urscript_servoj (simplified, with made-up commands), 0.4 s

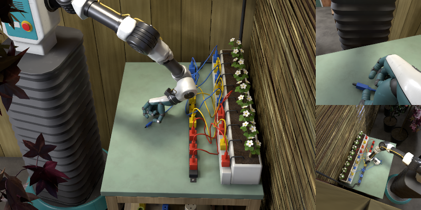R joints -53 71 72 129 -76 -107, -47 -501 20, -52 22 -83, 38 92 0, 13, tips 17 27 106, 17 67 108, 6 43 74, -10 40 66, -21 39 60. Torso joints 439. Base. Camera -1282 -989 1242, 71 26 -65, 31 -95 -4
servoj([-0.9295, 1.2387, 1.2547, 2.2585, -1.3233, -1.8736])
rq_move(220)
set_thumb([0.017, 0.027, 0.106])
set_index([0.017, 0.067, 0.108])
set_middle([0.006, 0.043, 0.074])
set_ring([-0.010, 0.040, 0.066])
set_little([-0.021, 0.039, 0.060])
set_torso([0.439])
set_base([0.000, 0.000, 0.0000])

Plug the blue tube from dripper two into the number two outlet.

servoj([-0.8224, 1.1237, 1.2030, 2.1009, -1.3763, -1.8501])
set_ring([-0.010, 0.041, 0.065])
set_base([0.000, 0.000, 0.0002])
